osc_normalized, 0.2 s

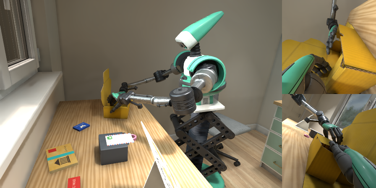R 535 -93 10, -4 62 -79, 24 77 59, 28, tips 55 104 74, 26 141 100, 4 153 102, -17 145 98, -40 123 84. L 577 81 68, 59 -24 -77, -9 93 -36, 58, tips 13 -7 124, 21 -80 126, 4 -81 125, -12 -78 121, -28 -79 109. Base. Camera 413 1108 495, -1 -95 -31, -100 0 5

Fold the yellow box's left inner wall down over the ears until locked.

[0.000, 0.000, 0.000, 0.000, 0.000, 0.000, 0.42, 0.001, 0.001, 0.000, 0.000, 0.000, 0.000, 0.000, 0.000, 0.000, 0.000, 0.000, 0.000, 0.000, 0.000, 0.000, 0.003, -0.001, -0.007, 0.020, 0.004, 0.003, 0.07, 0.003, 0.020, 0.005, 0.000, 0.027, 0.000, 0.000, 0.020, 0.000, 0.000, 0.017, 0.000, 0.000, 0.018, 0.000, 0.000, 0.000, 0.000]
